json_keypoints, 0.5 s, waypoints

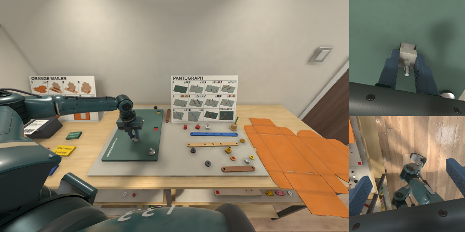R 247 -431 215, 0 0 -100, -84 -55 0, 110. L 407 396 57, 1 0 -100, 40 -92 0, 23. Base. Camera 108 34 532, 72 31 -63, 40 -92 0
{"right": {"points": [247.2, -431.1, 334.6, 301.7, -395.2, 214.7, 192.9, -466.4, 214.5]}, "left": {"points": [406.3, 396.5, 177.5, 415.5, 376.9, 57.5, 398.3, 416.1, 57.4]}, "base": [0.0, 0.0, 0.000]}

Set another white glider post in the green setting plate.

{"right": {"points": [247.3, -431.0, 334.8, 301.8, -395.1, 215.0, 193.0, -466.3, 214.7]}, "left": {"points": [407.8, 398.2, 170.3, 414.9, 383.2, 50.3, 401.8, 413.2, 50.3]}}
